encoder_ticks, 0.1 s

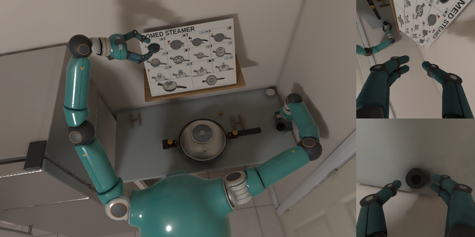R joints 61 95 -62 74 -76 74 159, 432 -601 889, 1 1 -100, 97 26 1, 61, tips 0 -39 145, 12 38 146, -12 39 147. L joints 150 49 -72 40 -43 83 40, 483 16 1556, 33 -81 -48, 89 10 44, 26, tips 0 22 146, 12 -21 147, -12 -21 147. Torso joints 460. Base. Camera -227 -96 2178, 53 5 -85, -11 -99 -12
2738,3125,1338,2888,1178,2895,3860,61,0,-39,145,12,38,146,-12,39,147,3759,2605,1228,2505,1563,2996,2508,26,0,22,146,12,-21,147,-12,-21,147,460,0,0,2048

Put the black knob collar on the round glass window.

2733,3119,1337,2882,1178,2888,3856,61,0,-39,145,12,39,146,-12,39,147,3759,2605,1228,2505,1562,2996,2508,26,0,22,146,12,-21,147,-12,-21,147,460,0,0,2048
